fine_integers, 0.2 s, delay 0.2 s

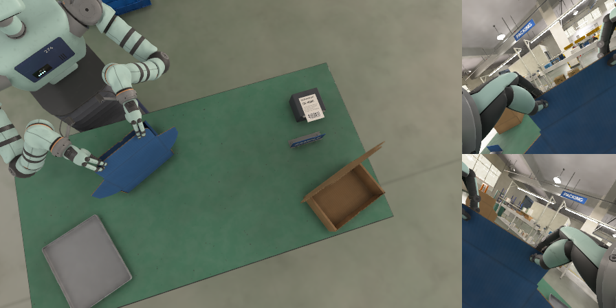R 567 -74 312, 51 34 -79, 84 0 54, 0, tips 14 34 104, 18 44 105, 3 43 105. L 566 78 311, 51 -33 -79, -84 -1 -54, 0, tips 13 -34 103, 17 -44 105, 4 -43 105. Base. Camera 999 100 1259, -18 17 -97, 67 74 0
56712,-7398,31158,18897,21027,9394,0,1367,3393,10356,1844,4394,10511,283,4260,10507,56627,7816,31107,-19079,20931,-9309,0,1341,-3418,10349,1706,-4393,10536,422,-4329,10454,0,0,0

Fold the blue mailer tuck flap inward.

54740,-7429,29221,16294,19354,11472,0,1607,5878,9016,1573,2621,9589,432,3199,9913,54658,7797,29165,-16498,19189,-11370,7,1614,-5920,9026,1620,-2443,9529,421,-3419,9950,-1,3,3
